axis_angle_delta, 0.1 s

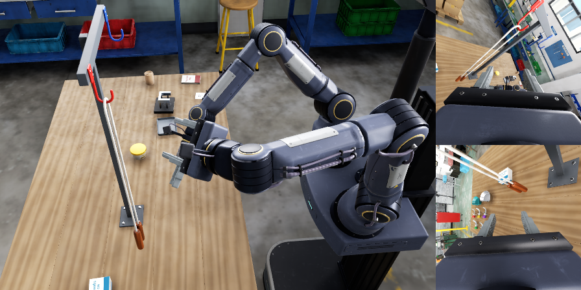R 615 13 1023, 43 64 -63, 15 -74 -65, 56. L 586 209 1389, 62 -72 -31, -39 -62 68, 66. Base. Camera 543 823 1953, -6 -72 -69, -100 8 0

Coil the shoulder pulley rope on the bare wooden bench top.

right position: 1.8 0.8 -2.6; rotation: -0.49 -0.78 0.40 10.2
left position: 2.3 -0.2 0.1; rotation: 0.39 -0.88 -0.27 9.7
base: 0.0 0.0 0.0
